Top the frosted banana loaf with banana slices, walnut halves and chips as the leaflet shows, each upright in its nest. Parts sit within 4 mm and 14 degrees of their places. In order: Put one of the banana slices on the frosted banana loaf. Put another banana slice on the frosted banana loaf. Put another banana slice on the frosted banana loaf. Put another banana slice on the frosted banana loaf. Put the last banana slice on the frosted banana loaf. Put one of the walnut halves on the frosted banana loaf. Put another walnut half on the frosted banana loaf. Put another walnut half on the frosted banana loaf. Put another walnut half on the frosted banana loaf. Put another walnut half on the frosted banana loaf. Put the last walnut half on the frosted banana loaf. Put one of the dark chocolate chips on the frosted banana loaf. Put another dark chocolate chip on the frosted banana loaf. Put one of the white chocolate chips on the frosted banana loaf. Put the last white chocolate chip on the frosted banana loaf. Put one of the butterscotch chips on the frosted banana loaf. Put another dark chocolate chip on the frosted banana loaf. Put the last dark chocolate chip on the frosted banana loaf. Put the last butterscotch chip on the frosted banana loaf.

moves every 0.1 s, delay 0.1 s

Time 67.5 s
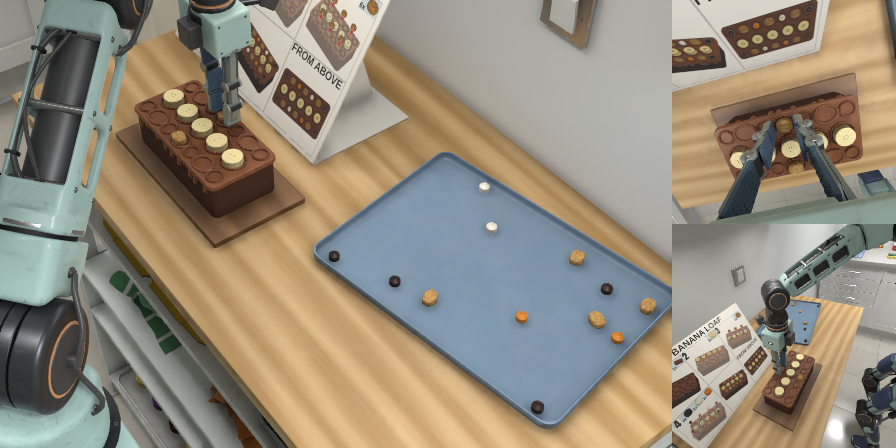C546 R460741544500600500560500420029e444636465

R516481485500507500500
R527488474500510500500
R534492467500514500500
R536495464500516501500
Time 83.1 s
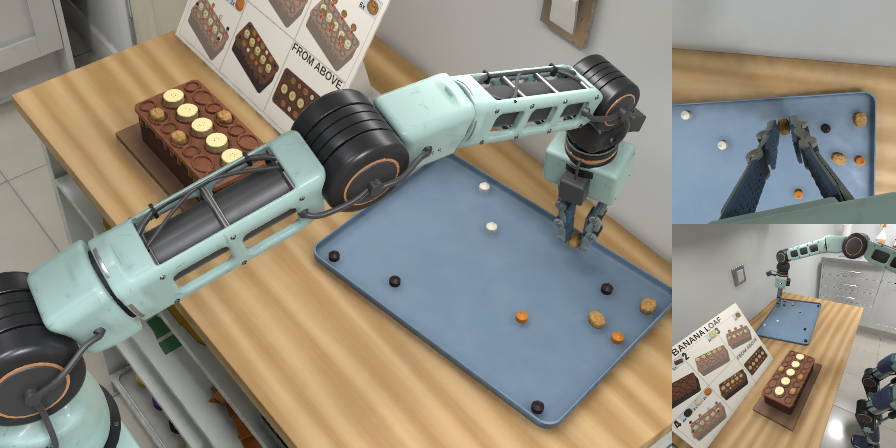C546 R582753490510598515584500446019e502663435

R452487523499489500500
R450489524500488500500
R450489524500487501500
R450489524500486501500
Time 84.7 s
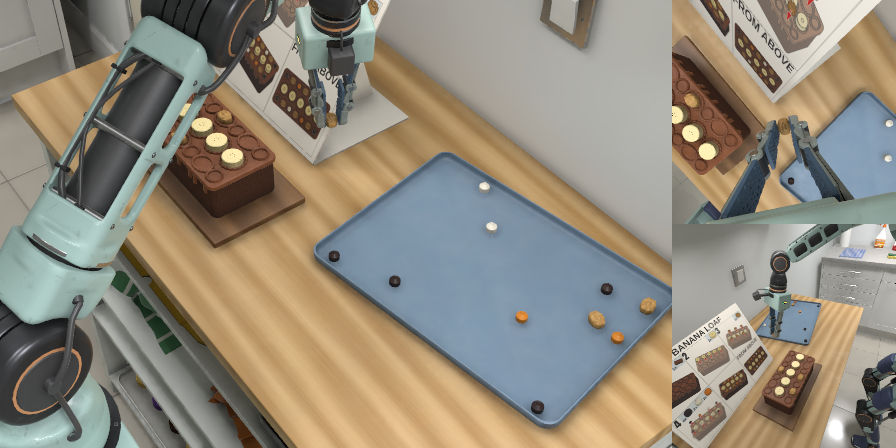C546 R497734533496599517597500523019e470630446

R450497524500487501500
R451500524500487500500
R449502525501487500500
R452503524501489500500
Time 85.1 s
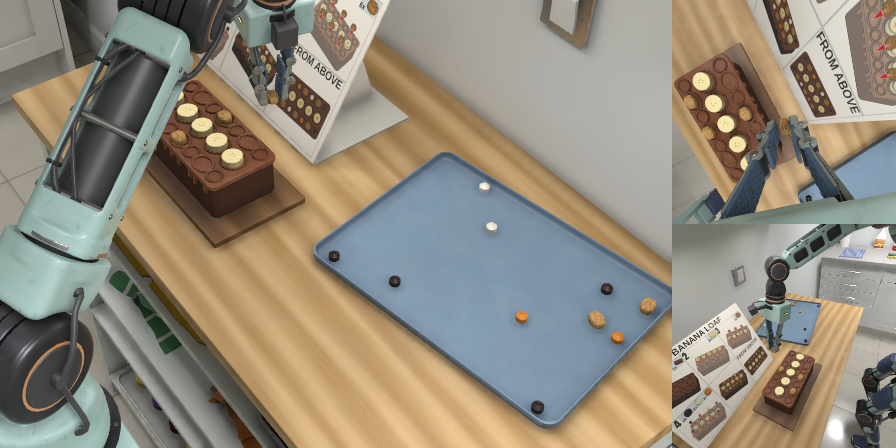C546 R475733544493599515591500542019e464632453

R456503522500490500500
R464504518500492500500
R472506514501494501500
R483507508501496501500
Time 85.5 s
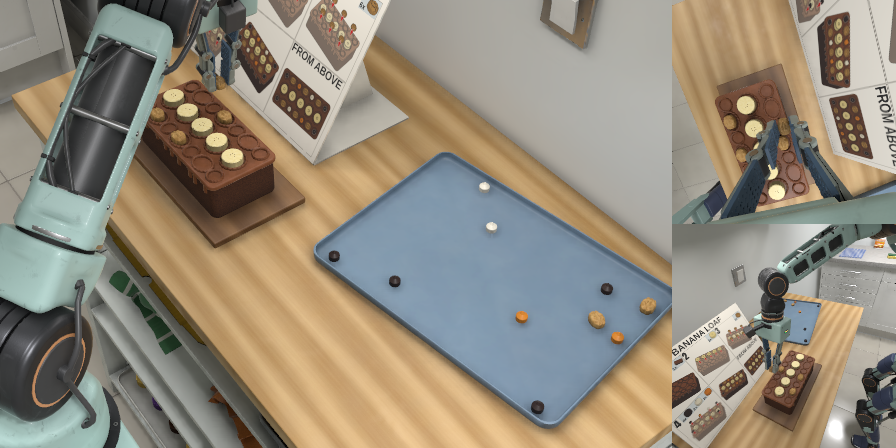C546 R456735554491599514583500555019e457637461

R490506505
R496503502500499500500
hold
hold
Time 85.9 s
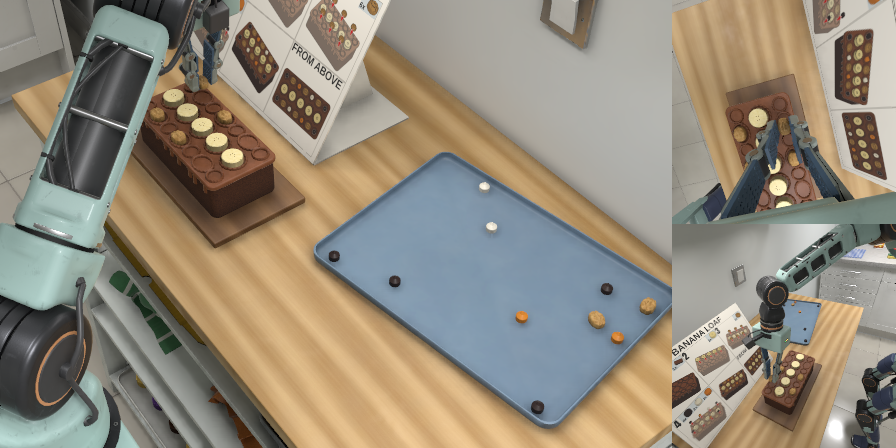C546 R451737556490598514581500559019e455639463

R501503500
R500506500
R500509500
R500509500
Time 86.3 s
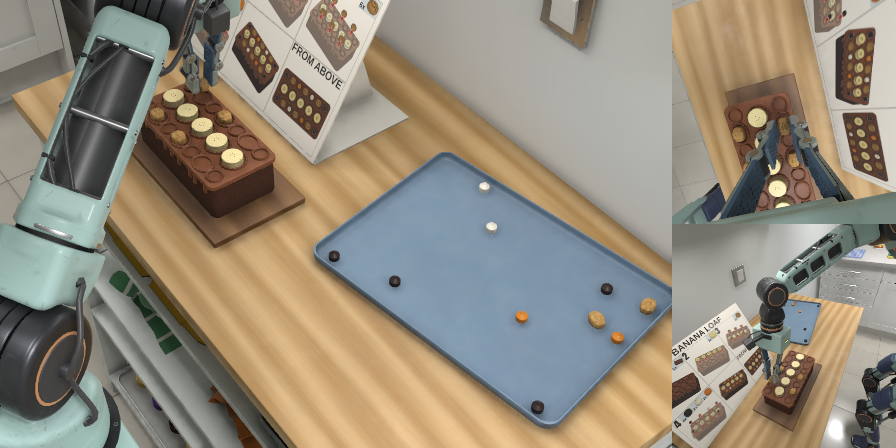C546 R451738556489598514581500559019e455640464

R500508500
R500506500
R500504500
R500503500
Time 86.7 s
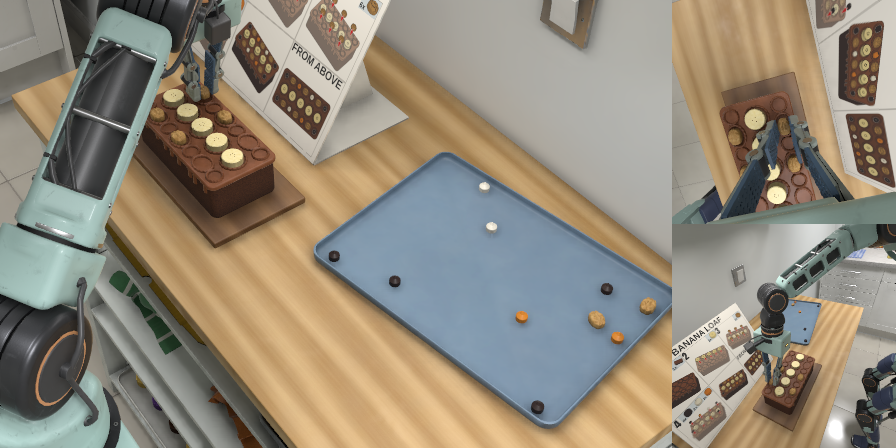C546 R451742556489598514581500559019e456641464

hold
R500501500500500500504
hold
hold
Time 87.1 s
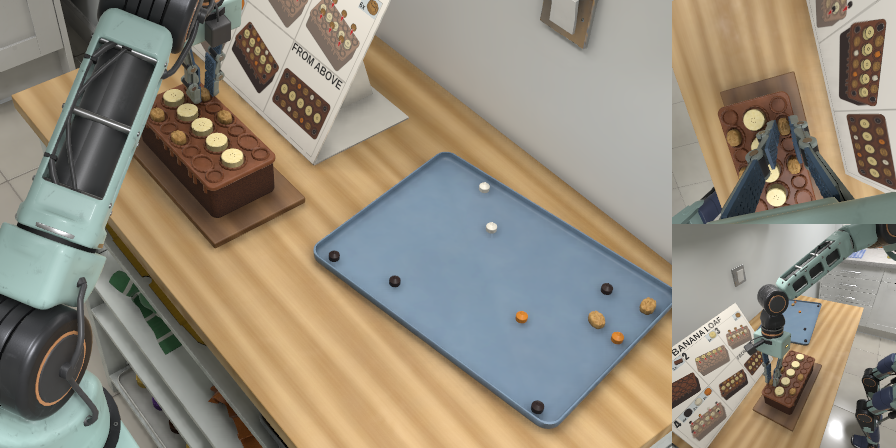C546 R451743556489598514581500559019e456641464

hold
hold
hold
hold
R500496500
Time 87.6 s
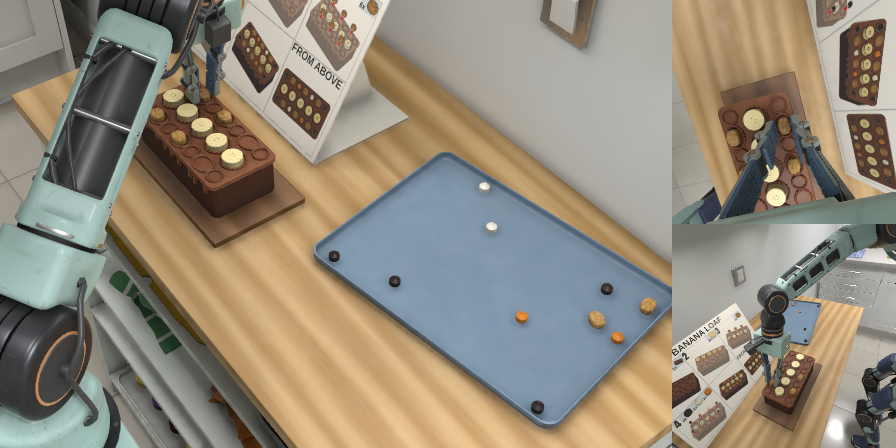C546 R451743556489598514581500559023e456641464

R500490500
R503481498
R509476495500501499507
R522482485
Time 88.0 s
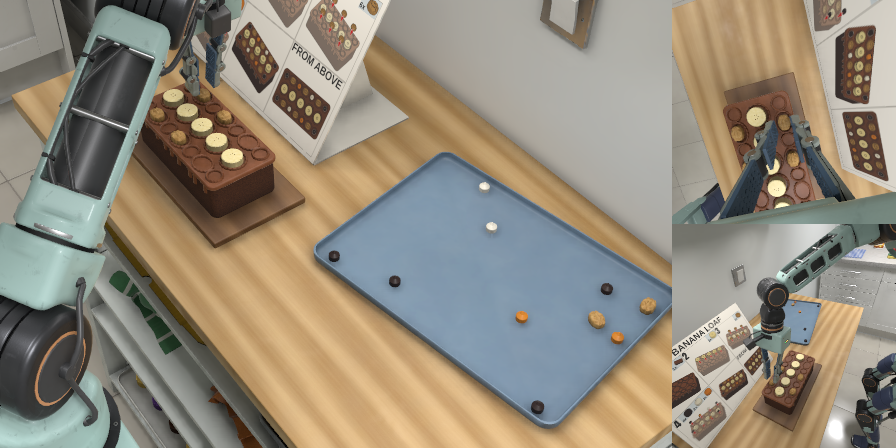C546 R452737556490598514581500559023e456639463

R536491476499502499500
R544497470498503500500
R546498469498503500500
R546498469498503499500
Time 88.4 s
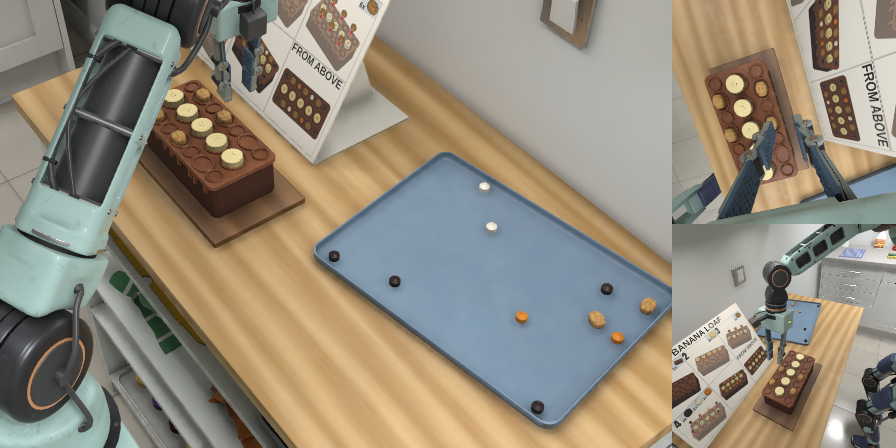C546 R467733545491599513583500556030e461633455

R547498468498503499500
R546499468498503499500
R548500468498503499500
R547502469498503499500
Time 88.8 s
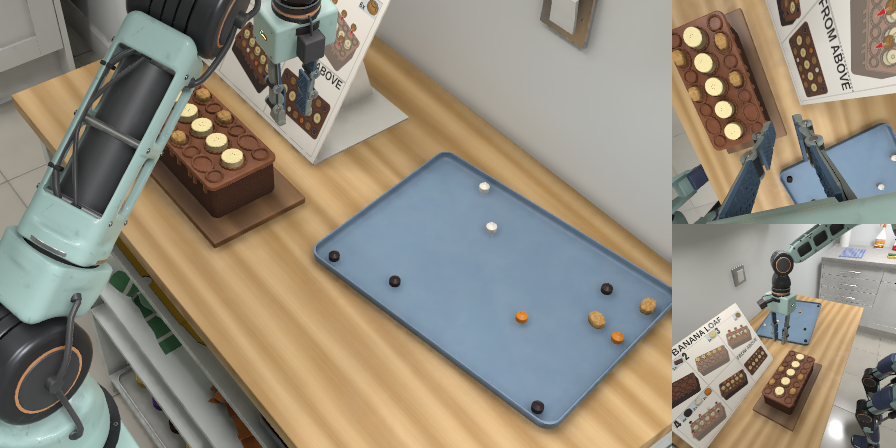C546 R488732530493599512585500552030e468629446

R546505469498503499500
R547506468498504499500
R546506469498504499500
R547507468498504499500
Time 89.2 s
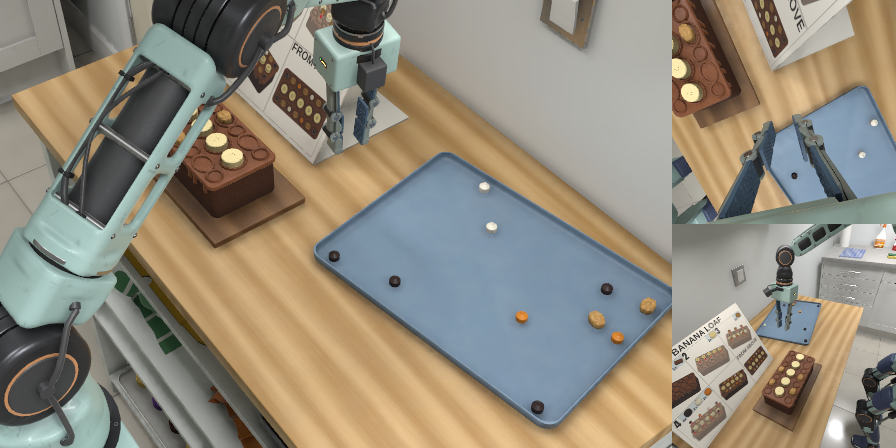C546 R508734517495599509588500547030e475628439

R546507469498503499500
R546507469498503499500
R547508468498504498500
R547509469498504498500
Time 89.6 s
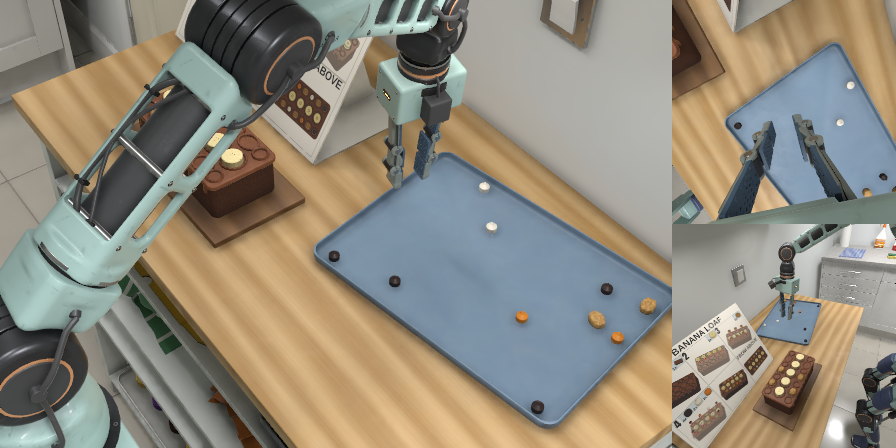C546 R528737503496600507590500543030e483631433

R547509469498504499500
R546509469498503499500
R546509469498503499500
R545509469498503499500
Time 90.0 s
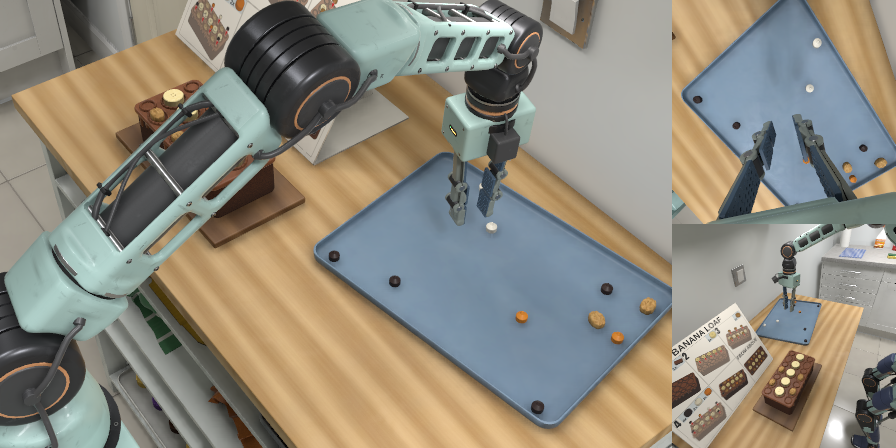C546 R549741488498600504592500538030e491637429

R546510469499503499500
R547510469499504499500
R546510469498504499500
R544510471498503498500
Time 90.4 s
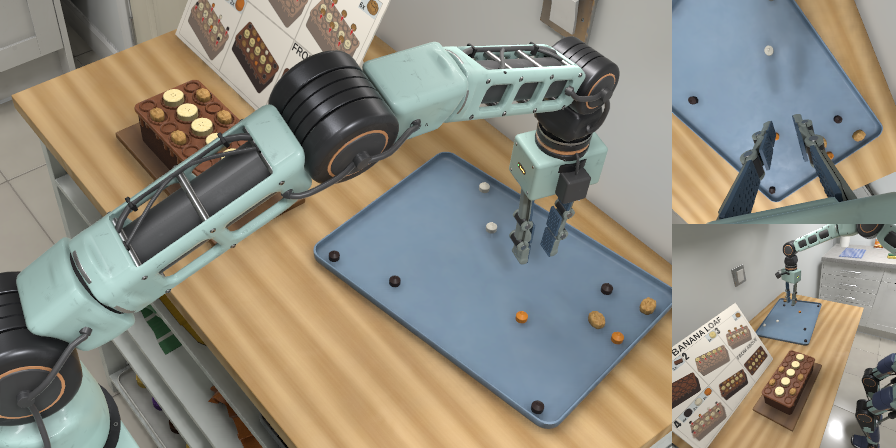C546 R569745474498600502594501533030e500647426

R540510473499502498500
R533511477499502499500
R525512483
R515512492
